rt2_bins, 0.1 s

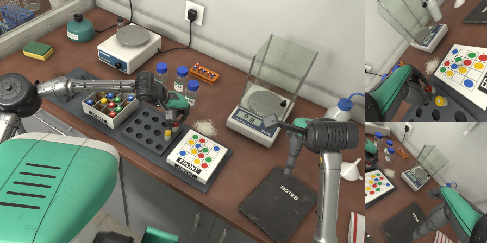R 434 -432 1138, 0 -1 -100, 100 0 0, 96, tips 15 -12 123, 21 106 124, 4 106 125, -13 107 122, -28 104 102. L 569 -112 959, 1 1 -100, -77 64 0, 12, tips 15 -27 124, 15 -67 125, 7 -43 74, -10 -40 66, -22 -40 59. Base. Camera -67 -270 1724, 64 14 -76, 30 -95 8

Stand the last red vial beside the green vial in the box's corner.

0 128 128 128 128 128 128 0 128 128 128 128 128 128 128 128 128 128 128 128 128 128 128 128 128 128 127 129 126 241 128 128 128 128 128 128 128 128 128 128 128 128 128 128 128 128 128 128
